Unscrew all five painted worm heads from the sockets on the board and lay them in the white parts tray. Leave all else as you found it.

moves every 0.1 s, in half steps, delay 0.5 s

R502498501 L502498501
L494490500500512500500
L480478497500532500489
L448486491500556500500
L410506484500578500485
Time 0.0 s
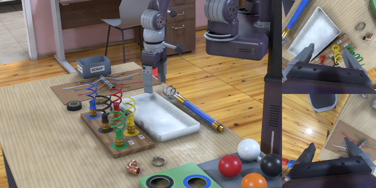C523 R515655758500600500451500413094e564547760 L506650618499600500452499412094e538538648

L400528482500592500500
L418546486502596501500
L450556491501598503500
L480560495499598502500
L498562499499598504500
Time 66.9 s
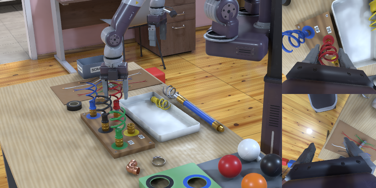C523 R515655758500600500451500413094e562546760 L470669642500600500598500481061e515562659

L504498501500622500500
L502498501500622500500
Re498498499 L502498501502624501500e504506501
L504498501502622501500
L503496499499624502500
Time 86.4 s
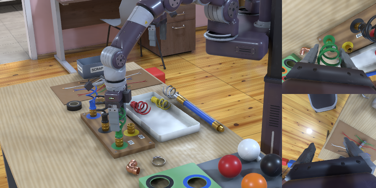C523 R515655758500600500451500413094e562545760 L475671591500600500537500593067e517576630

L502496501502624501500
L504498501502622501500
L504498501500622500500
L502496501500622500500
L502496501500624500500
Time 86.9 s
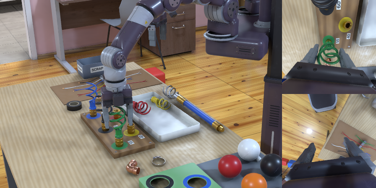C523 R515655758500600500451500413094e562545760 L474671591500600500600500507067e517576630

L504498501502624501500
L504498501502622501500
L502498501499622502500
L502496501499622502500
L504496501500624500500
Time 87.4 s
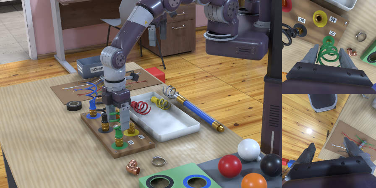C523 R515655758500600500451500413094e562545760 L474671591500600500550500413067e517576630

L504498501500620500500
L502498501502620501500
L502498501502622501500
L502498501499624502500
L502496501499622502500
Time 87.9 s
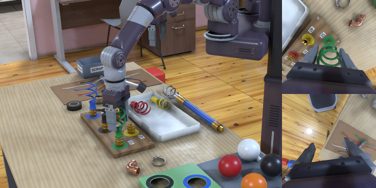C523 R515655758500600500451500413094e562545760 L474671591500600500443500418067e517576630

L504496501499612502482
L504498501500570500500
L504498501500516500500
L504498499500450500500
L504498499500402500500
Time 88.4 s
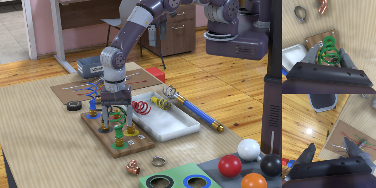C523 R515655758500600500451500413094e562545760 L474671591500600500401500515067e517576630

L504498499500380500494
L504498499500374500500
L504498499500376500500
L504498499500374500500
L504498499501376498500
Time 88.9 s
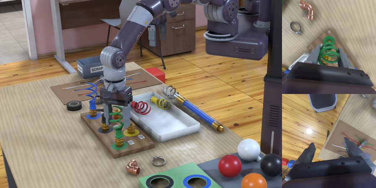C523 R515655758500600500451500413094e562545760 L474671591500600500409500541055e517576630

L504498499501374498500
L504498499501374498500
L504498499501376498500
L504498499501378498500
L504498499501374498500
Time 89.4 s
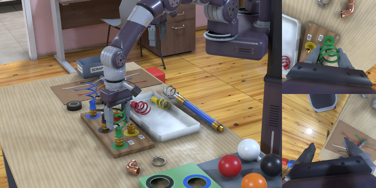C523 R515655758500600500451500413094e562545760 L474671591499600500429499430055e517576630

L504498499500376500500
L504498499500374500500
L504498499500376500500
L504498499500376500500
L504496499500376500500
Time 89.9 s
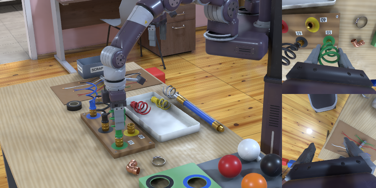C523 R515655758500600500451500413094e562545760 L474671591499600500532500405055e517576630

L504496499501374498500
L504494499501376498500
L506494500499376497500
L506492500499376497500
L506492500501374498500
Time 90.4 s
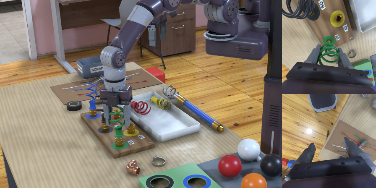C523 R515655758500600500451500413094e562545760 L474671591499600500599501487055e517575630

L506490500500376500500
L504490499500384500500
L504490499501424498500
hold
L504490499500494500500
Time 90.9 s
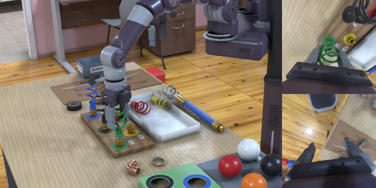C523 R515655758501600500451500413094e562545760 L474670591499600500555500583055e517575631

hold
hold
L504494499500500500512
L504498499500508500500
L504500501502548501500
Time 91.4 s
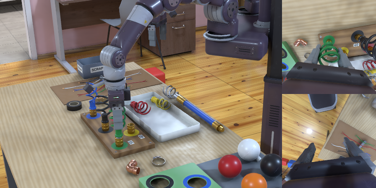C523 R515655758500600500451500413094e562545760 L474670591500600500492500600055e517575631

L502500501502594501500
L502498501499618502500
L502498501499622502500
L504496501500624500500
L504496501502624501500
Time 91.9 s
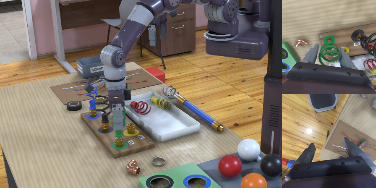C523 R516655758500600500451500413094e562545760 L475670591500600500498500600067e517575630

L502498501502622501500
L502498501500622500500
L502498501500624500500
L504496501500624500500
L504498501502624501500
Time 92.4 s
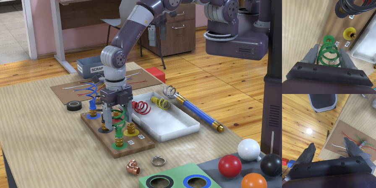C523 R515655758500600500451500413094e562545760 L474670591500600500587500550067e517575630

L504496501502622501500
L504498501500622500500
L502498501499622502500
L501498503500622500500
L502496501500624500500
